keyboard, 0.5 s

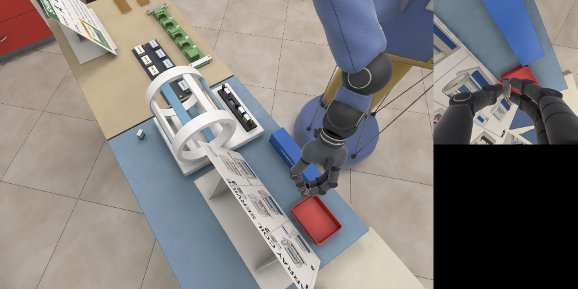R 256 728 223, -10 93 -37, 99 6 -11, 8, tips 0 -15 177, 15 16 178, -15 16 178. Base. Camera 844, -1 90 44, 100 1 0

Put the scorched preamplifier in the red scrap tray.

> d42 f17 s71 k6 e7 l2 x8
